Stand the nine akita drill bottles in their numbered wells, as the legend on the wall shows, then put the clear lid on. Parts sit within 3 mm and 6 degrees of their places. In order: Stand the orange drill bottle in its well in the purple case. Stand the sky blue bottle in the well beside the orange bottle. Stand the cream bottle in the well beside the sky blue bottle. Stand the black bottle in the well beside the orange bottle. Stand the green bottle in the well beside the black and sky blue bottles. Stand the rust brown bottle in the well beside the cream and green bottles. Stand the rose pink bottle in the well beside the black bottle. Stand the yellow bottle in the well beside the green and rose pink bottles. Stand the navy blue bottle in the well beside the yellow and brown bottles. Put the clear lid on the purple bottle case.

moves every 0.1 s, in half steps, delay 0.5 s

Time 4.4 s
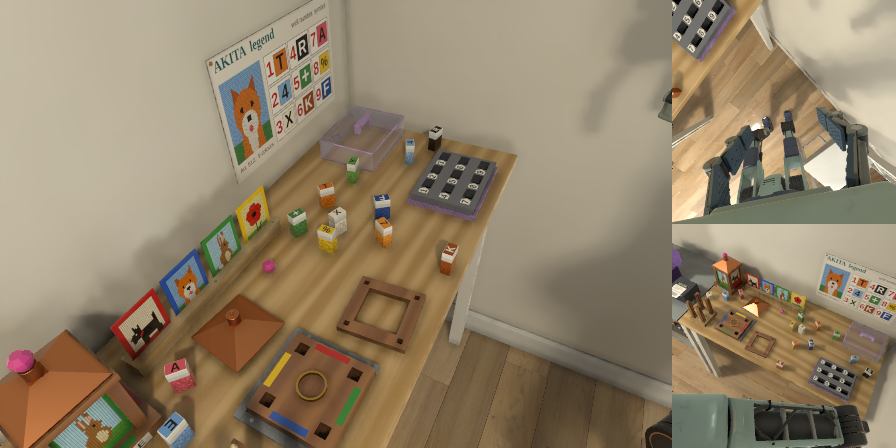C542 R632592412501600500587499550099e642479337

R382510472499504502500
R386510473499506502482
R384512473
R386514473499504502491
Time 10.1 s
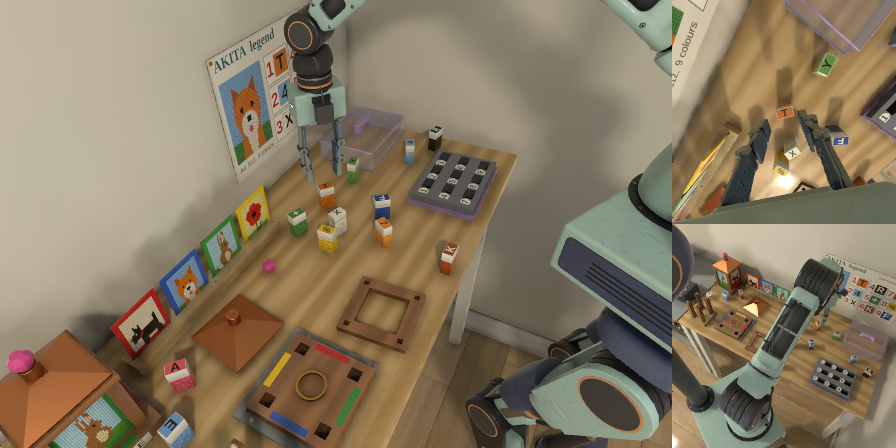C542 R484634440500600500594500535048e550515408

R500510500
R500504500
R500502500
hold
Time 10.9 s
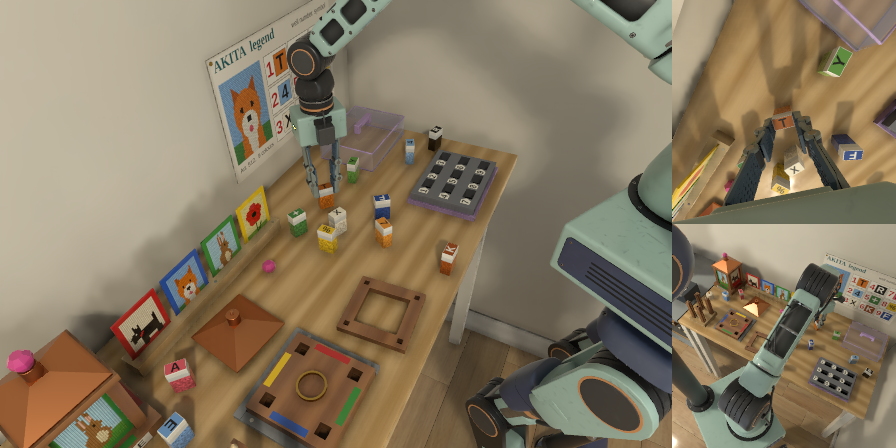C542 R484644440500600500594500535031e546522410

R510456502500494500500
R537442504500484500500
R568446508500474500500
R592458511499466502500
R605476512498460499500
R611490513499456497500
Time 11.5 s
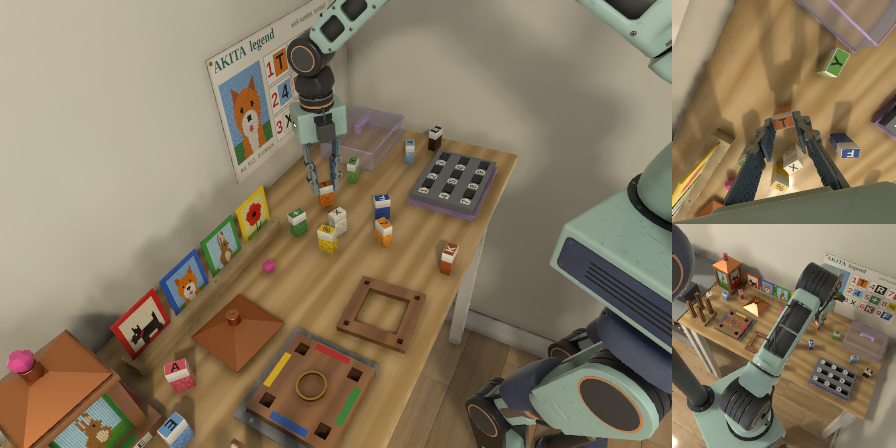C542 R485641440500600500593500536031e547520409

R611496513499456497500
R613500513498458499500
R607500513498462499500
R599502512501466498500
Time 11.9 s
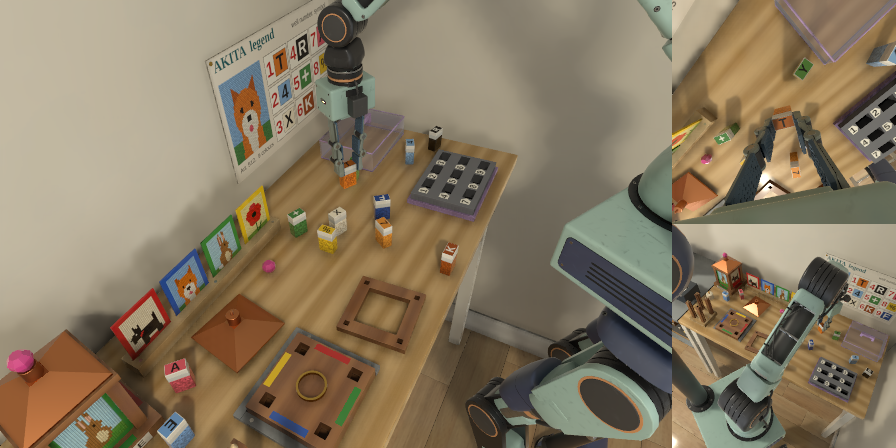C542 R501631442499600500584501555031e558508410

R587506509501474498500
R553516506499486497500
R525524503498494499500
R506518500
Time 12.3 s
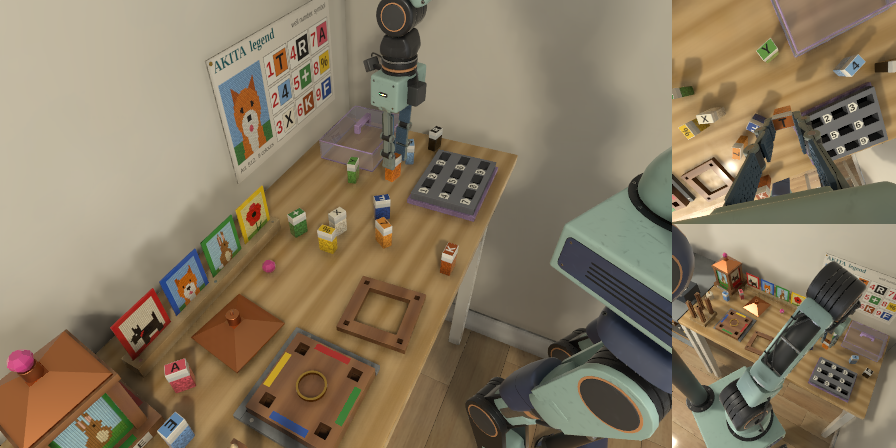C542 R525631445499600500562501578031e574498412

hold
hold
hold
R500502500
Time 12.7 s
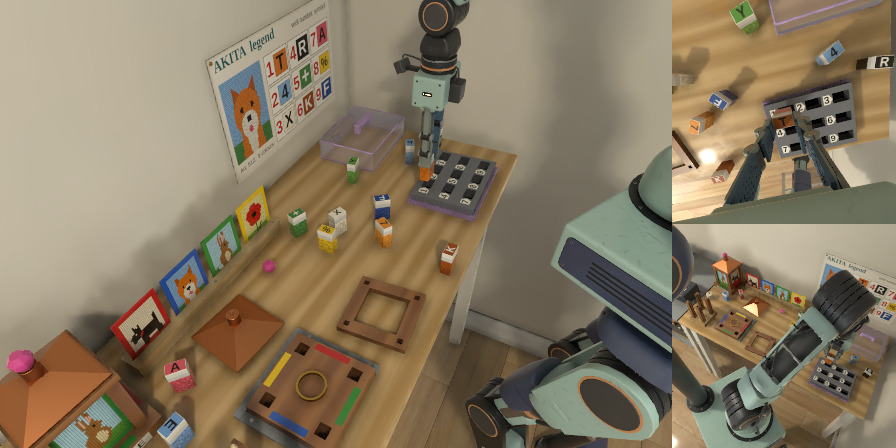C542 R540633447500600499548501588031e584495414

R504502501504500501500
R508504501505500504500
R508506501504500506500
R504508501
R500510500
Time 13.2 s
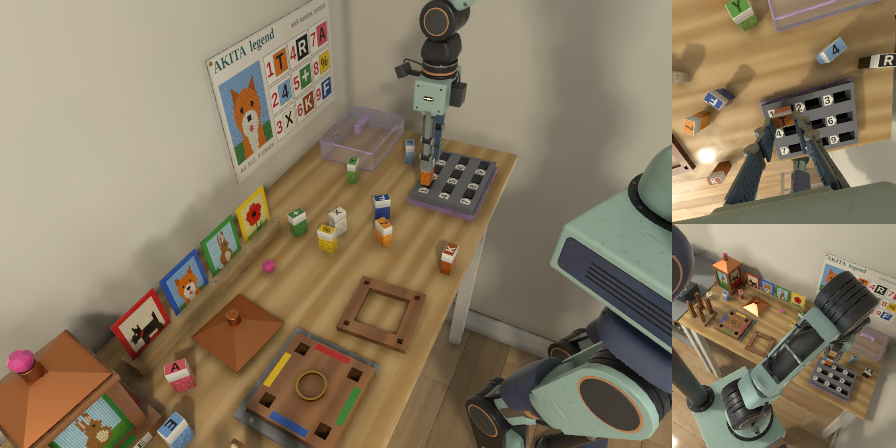C542 R541635447500600499548501588031e584496415

R500512500
R500512500
R500512500
R500512500
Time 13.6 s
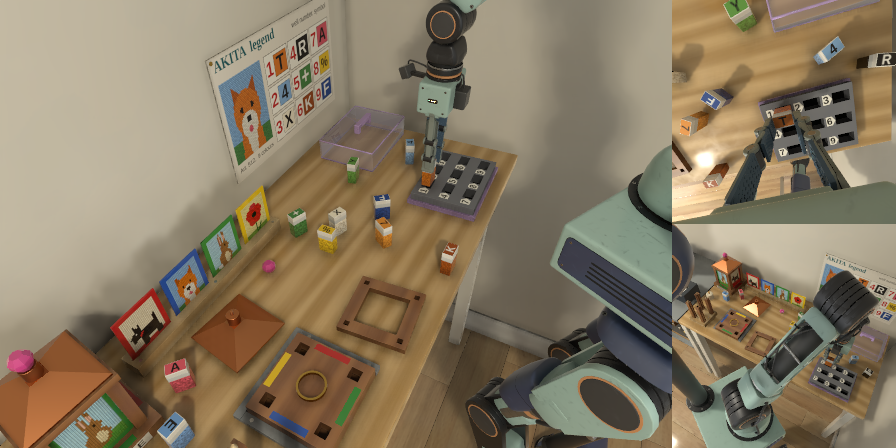C542 R542636447497600502548500588031e585495414

R500510500
R500510500
R500510500
R500510500
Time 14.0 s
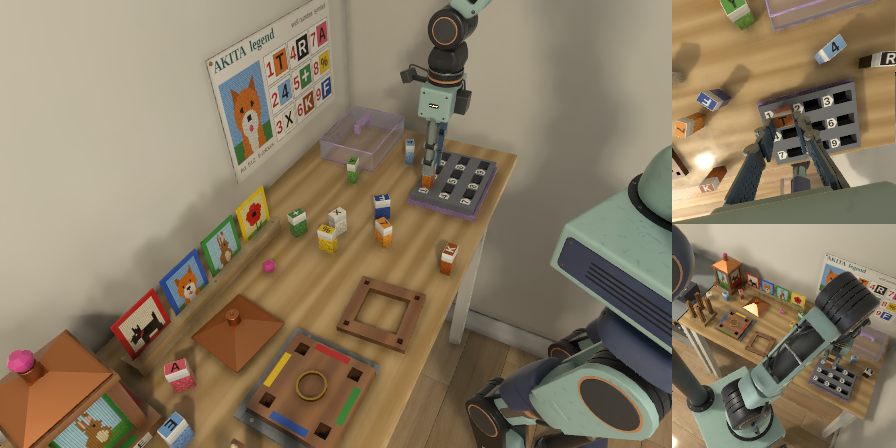C542 R542638447497600502548500588031e584496415

R500508500
hold
hold
hold
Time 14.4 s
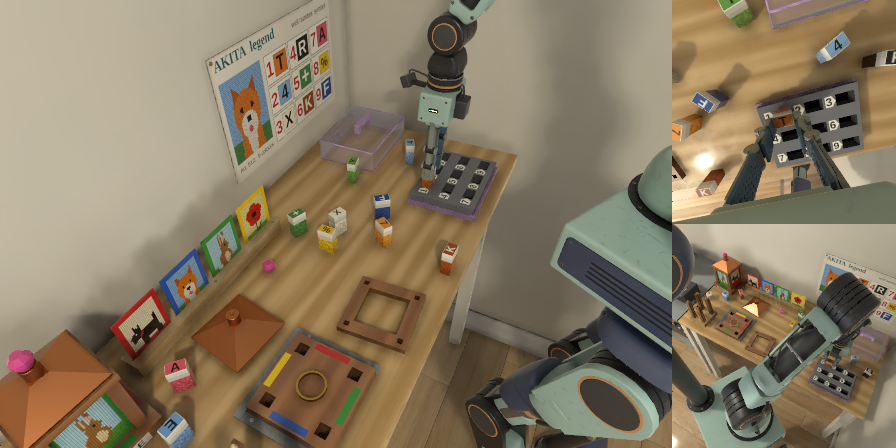C542 R542640447497600502548500588031e583498417

R500500500500500500513
hold
hold
hold
hold
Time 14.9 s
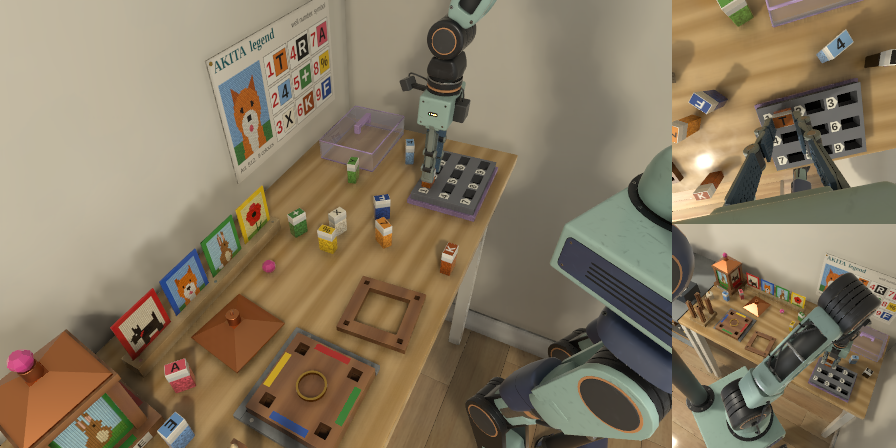C542 R542642447497600502548500588031e582499417

R500484500
R499460502
R496448516500518500500e522480483
R492450536499540497497
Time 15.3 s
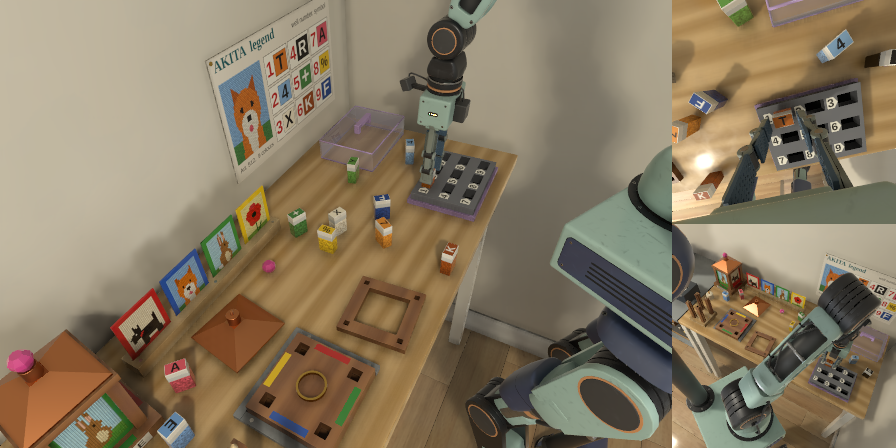C542 R542642447497600502548500588044e582499417

R488466551499554497500
R486480557498560499495
R486492557498560499500
R488498558498560499500
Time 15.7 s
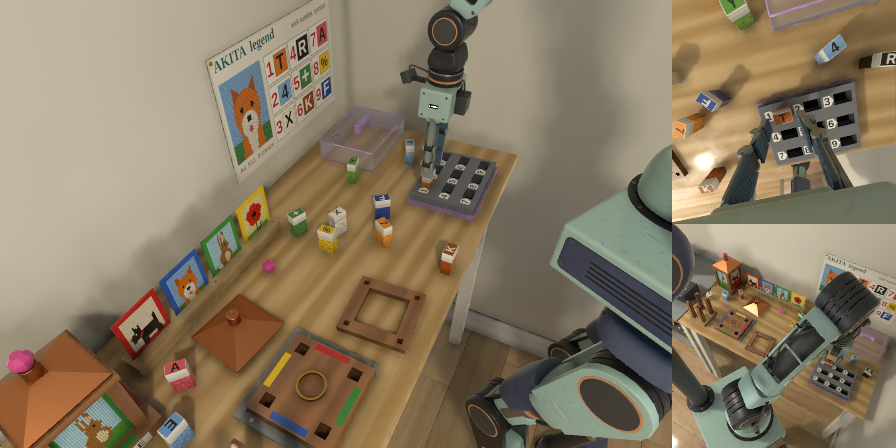C542 R542636447497600502549500587044e584496415

R486502557498558499497
R486502557500558500500
R486506557500556500500
R487510553500550500500
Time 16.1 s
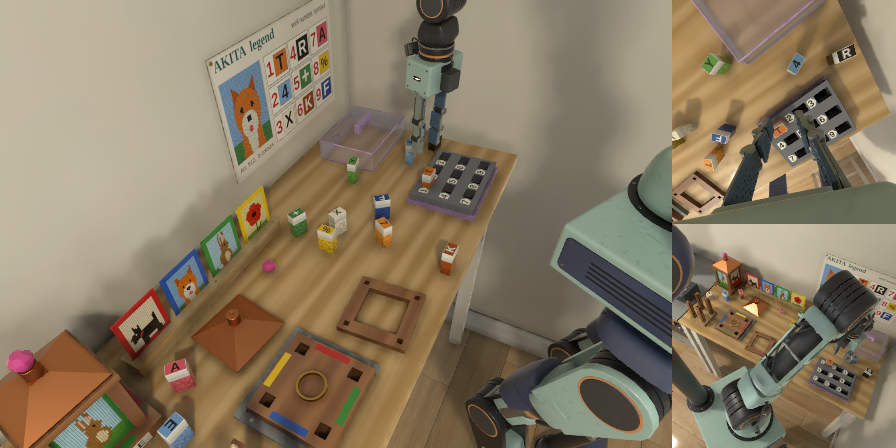C542 R539630458499600502580500560039e584496414

R492518542500538500500
R493524527500526500500
R497520514500512500500
R498508506
